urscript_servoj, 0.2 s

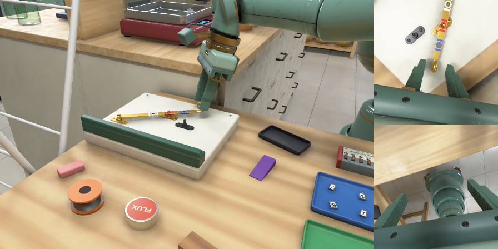R joints 113 6 -109 96 -97 86 -121, 411 23 262, 0 0 -100, 0 -100 0, 110. L joints 8 60 -16 105 73 -96 94, 406 464 64, 19 17 -97, 68 -73 1, 37. Torso joints 381. Camera 123 1000 350, 45 -74 -50, -85 -53 2
servoj([1.9798, 0.1122, -1.9056, 1.6725, -1.7008, 1.4929, -2.1176]) # right
rq_move(0) # right
servoj([0.1412, 1.0398, -0.2823, 1.8239, 1.2738, -1.6690, 1.6427]) # left
rq_move(170) # left
set_torso([0.381])

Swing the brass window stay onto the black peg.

servoj([0.1363, 1.0145, -0.2914, 1.7825, 1.2298, -1.6244, 1.6028]) # left
